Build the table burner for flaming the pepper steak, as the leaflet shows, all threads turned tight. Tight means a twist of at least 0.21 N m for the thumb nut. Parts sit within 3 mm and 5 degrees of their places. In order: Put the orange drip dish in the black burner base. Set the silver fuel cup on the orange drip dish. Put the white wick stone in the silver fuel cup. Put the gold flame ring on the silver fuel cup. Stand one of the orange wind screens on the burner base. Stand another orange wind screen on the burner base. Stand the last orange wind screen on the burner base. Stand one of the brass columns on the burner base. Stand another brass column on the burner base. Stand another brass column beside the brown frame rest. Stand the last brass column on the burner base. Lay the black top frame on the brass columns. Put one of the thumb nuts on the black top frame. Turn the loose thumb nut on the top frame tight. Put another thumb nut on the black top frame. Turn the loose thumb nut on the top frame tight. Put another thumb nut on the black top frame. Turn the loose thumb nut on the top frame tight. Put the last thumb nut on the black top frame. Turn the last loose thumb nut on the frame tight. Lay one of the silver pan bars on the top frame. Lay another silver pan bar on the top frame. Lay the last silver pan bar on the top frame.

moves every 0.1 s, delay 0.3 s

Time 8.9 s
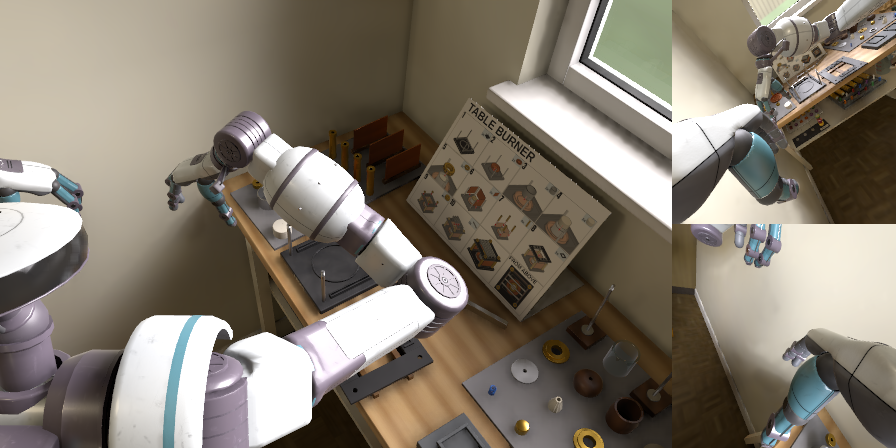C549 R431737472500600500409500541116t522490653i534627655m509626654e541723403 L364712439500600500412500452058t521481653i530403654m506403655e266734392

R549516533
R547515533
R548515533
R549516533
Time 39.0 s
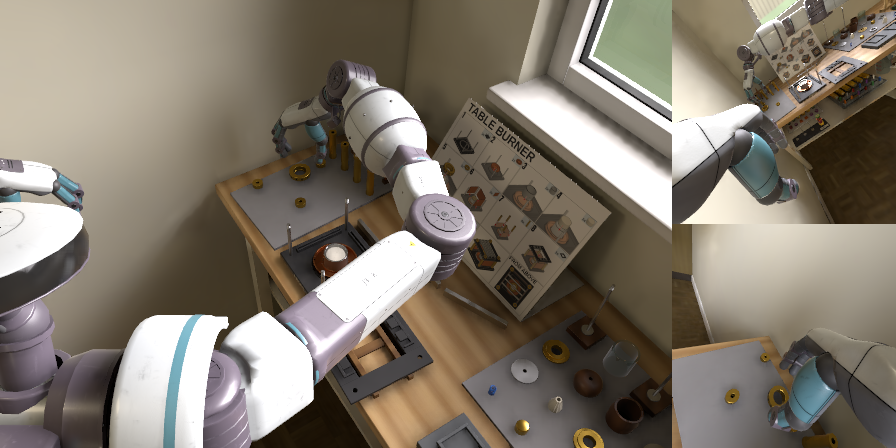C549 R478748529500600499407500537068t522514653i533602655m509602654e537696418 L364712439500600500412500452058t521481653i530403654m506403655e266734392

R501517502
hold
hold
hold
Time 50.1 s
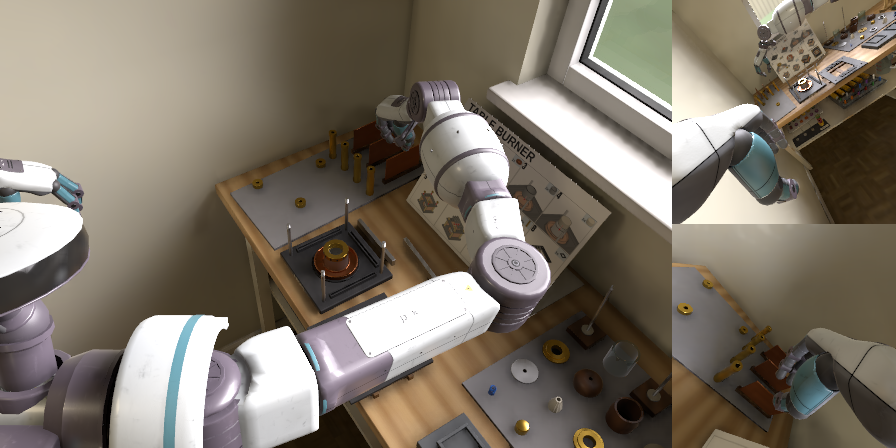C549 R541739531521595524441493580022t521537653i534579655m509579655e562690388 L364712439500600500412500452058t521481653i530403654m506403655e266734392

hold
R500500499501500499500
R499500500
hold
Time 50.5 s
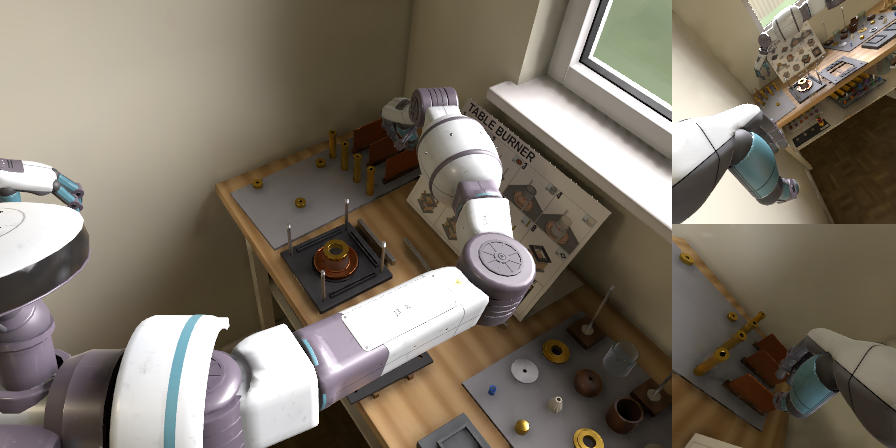C549 R543745535523594526443492582022t521537653i534579655m509579655e560693390 L364712439500600500412500452058t521481653i530403654m506403655e266734392

hold
hold
R501508499
R501516498500499500500
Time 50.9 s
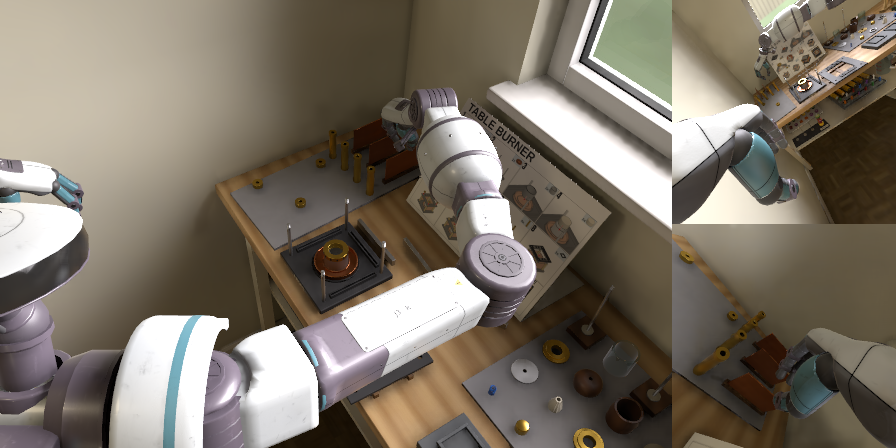C549 R543745535524594526443492582022t521537653i534579655m509579655e560693390 L364712439500600500412500452058t521481653i530403654m506403655e266734392

R501524498
R501525500
R501523500
R500518500
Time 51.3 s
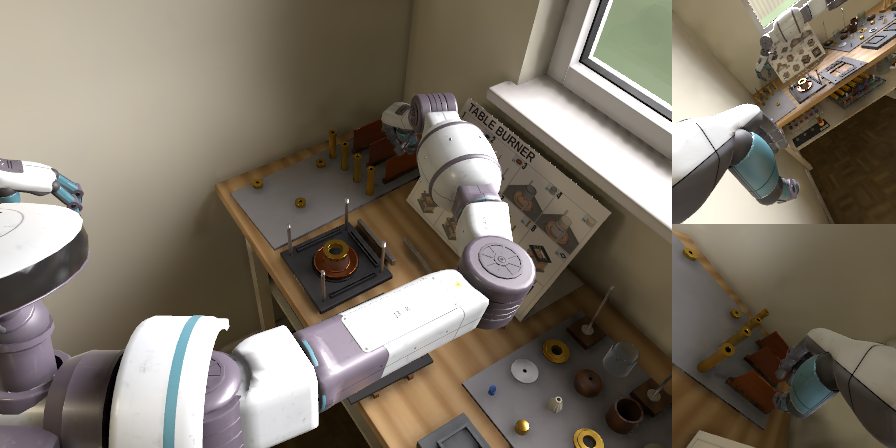C549 R543750535524594526442492581022t521537653i534579655m509579655e560695390 L364712439500600500412500452058t521481653i530403654m506403655e266734392

R499510500
hold
hold
R500500500t500502500i500498500m500498500
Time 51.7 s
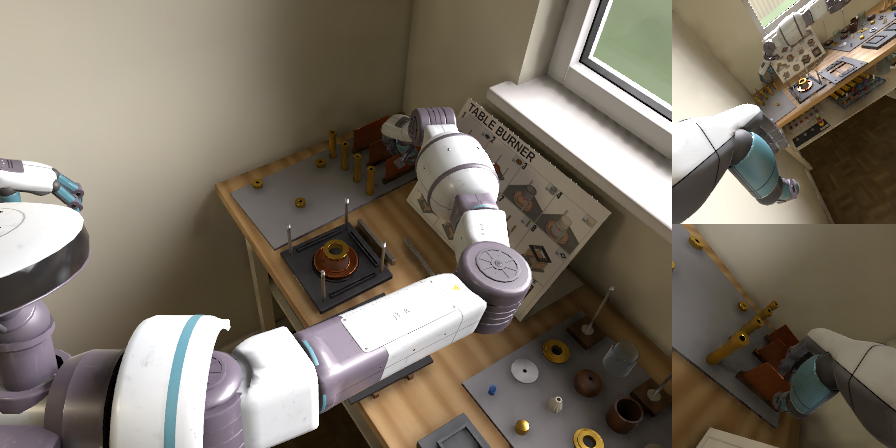C549 R543757535524594526442492581022t521537653i534579655m509579655e560698390 L364712439500600500412500452058t521481653i530403654m506403655e266734392

Rt500505500i500495500m500495500
Ri500495500m500495500
Rt500505500i500494500m500495500
Rt500504500i500494500m500495500
Rt500504500i500494500m500495500
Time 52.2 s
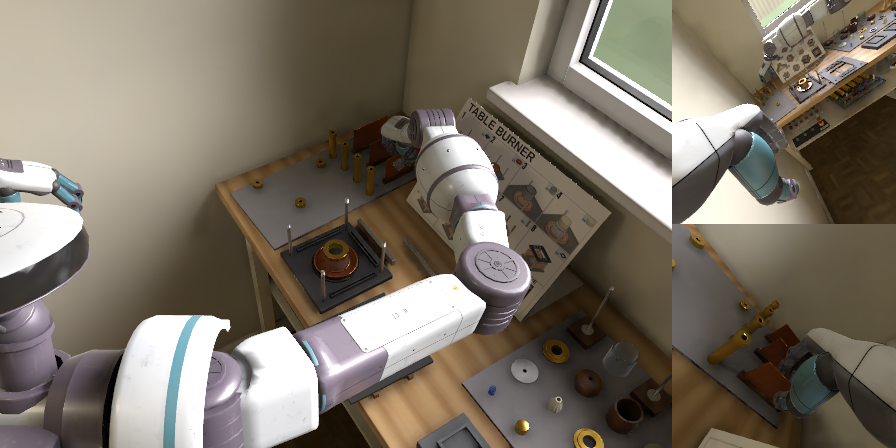C549 R543758535524594526442492581016t522540653i534576655m509576655e559698390 L364712439500600500412500452058t521481653i530403654m506403655e266734392

Rt500504500i500494500m500495500
Rt500504500i500494500m500495500
Rt500504500m500495500
Rt500505498i499496498m500498498
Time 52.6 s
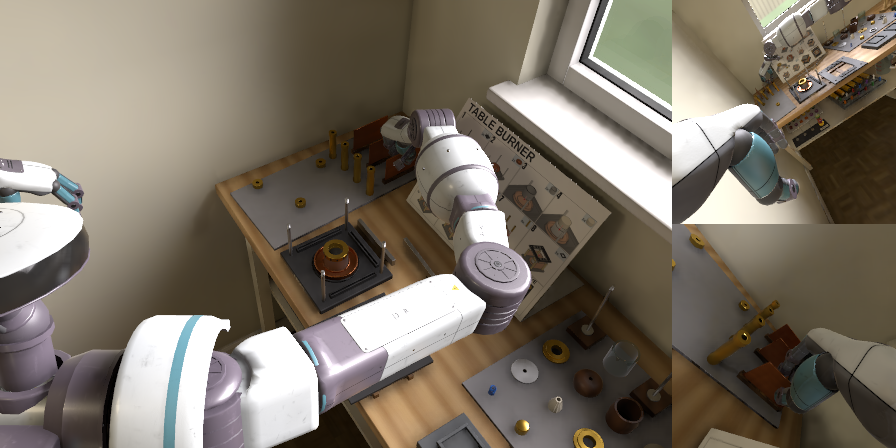C549 R543758535524594526442492581004t522545653i534569655m509570655e559698390 L364712439500600500412500452058t521481653i530403654m506403655e266734392

Rt502517494i498492496m499493496
Rt503528488i496487494m499489493
Rt504530487i496485493m499487493
Ri496484493
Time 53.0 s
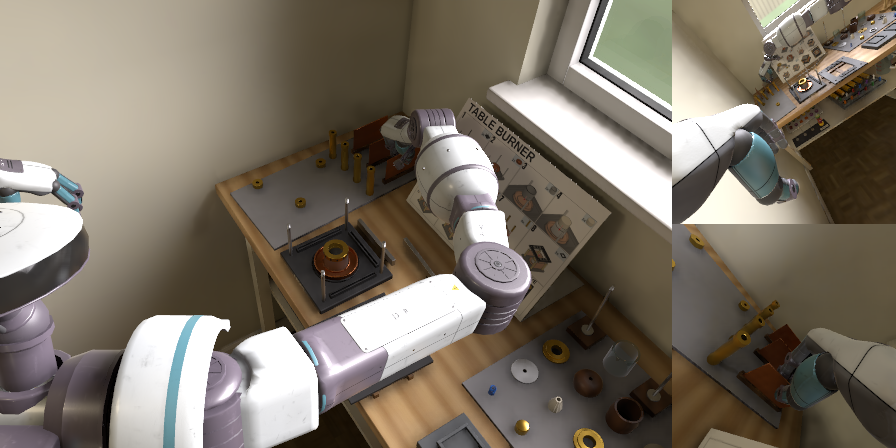C549 R543758535524594526442492581000t522546653i534566655m509567654e559698390 L364712439500600500412500452058t521481653i530403654m506403655e266734392

R500493500m498487493
R500481500e502490499
R498471495500497500500
R495467488500492500500
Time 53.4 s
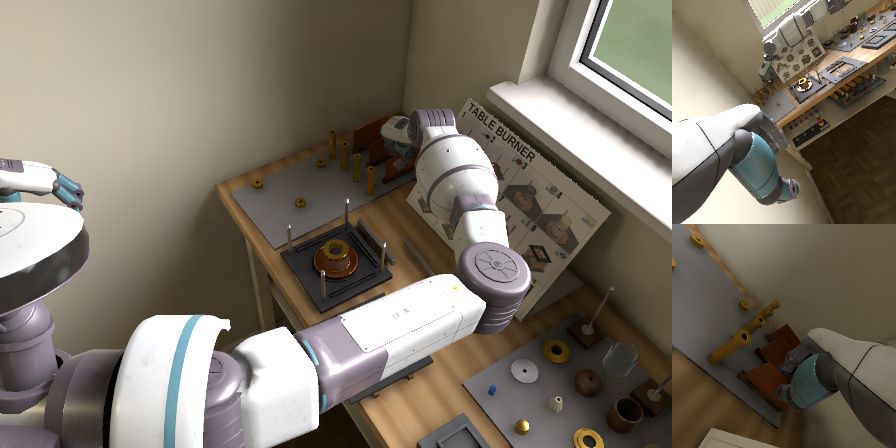C549 R543758535524594526442492581000t522549653i533566655m510566654e560698390 L364712439500600500412500452058t521481653i530403654m506403655e266734392

R493474479500487500500
R491484473500483500500
R490495468500481500500
R489499468500479501500
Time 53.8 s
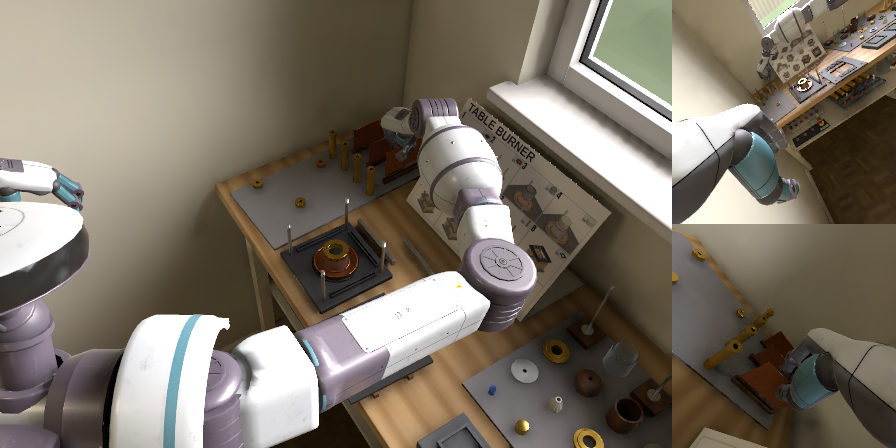C549 R542747532522593528436492577000t522549653i533566655m509566654e562693387 L364712439500600500412500452058t521481653i530403654m506403655e266734392

R488499468499479501500
R488499468499479501500e507498485
R488498468499479500500e507495485
R488498468499479500500
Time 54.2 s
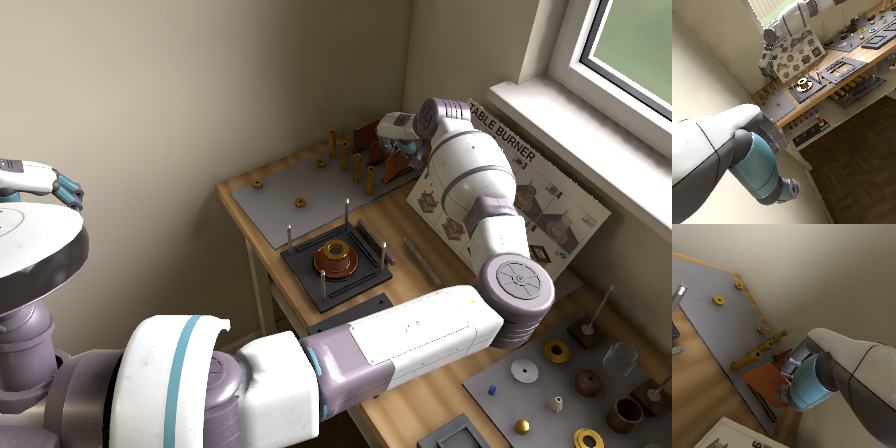C549 R537744520514593533419492557000t522549653i533566655m509566654e566694378 L364712439500600500412500452058t521481653i530403654m506403655e266734392

R488499468499479500500
R489499469499479501500
R489499469499479501500
R489498469499479500500
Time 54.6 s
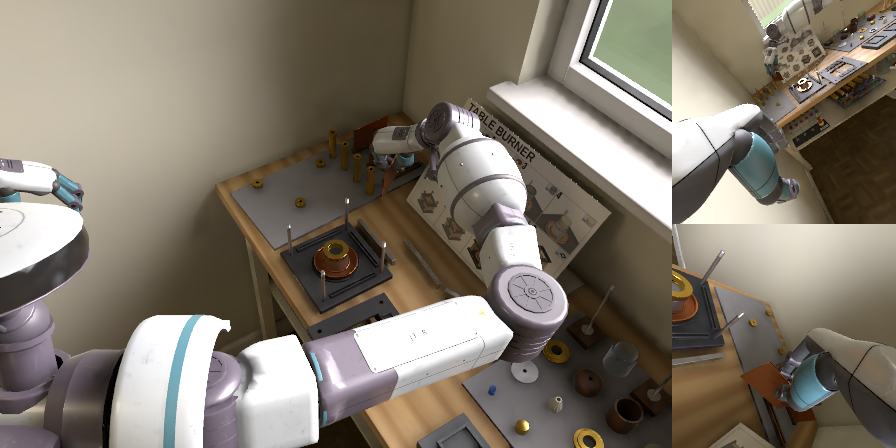C549 R532744507505593536406492532000t522549653i533566655m509566654e569693373 L364712439500600500412500452058t521481653i530403654m506403655e266734392

R488499469499479500500
R487498469499479500500
R488499469499479500500
R488499469499479500500e502496495
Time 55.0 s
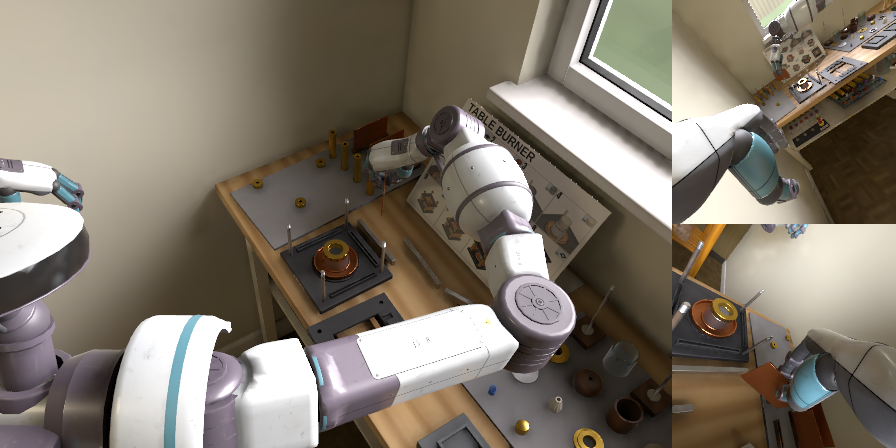C549 R527743495495593535400493504000t522549653i533566655m509566654e570693369 L364712439500600500412500452058t521481653i530403654m506403655e266734392

R488499469499479501500
R488498469499479500500
R488502470499480500500
R488506471499480500500
